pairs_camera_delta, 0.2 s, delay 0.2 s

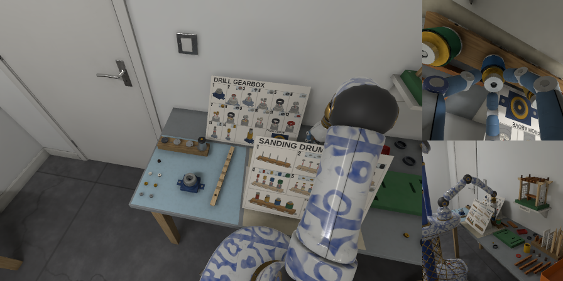R 415 35 827, 1 62 78, -97 -18 15, 35, tips 0 -26 146, 22 12 147, -22 13 146. Base. Camera 780, 0 -63 -78

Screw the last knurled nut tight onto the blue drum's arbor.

position x=+0 y=+0 z=+0 rotation rx=+0.0 ry=-4.2 rz=-5.3 grip=-3 thumb thumb_x=+0 thumb_y=+2 thumb_z=+1 index index_x=-3 index_y=-1 index_z=+0 middle middle_x=+2 middle_y=-1 middle_z=+1 | base forward=+0 left=+0 turn_left=+0.0
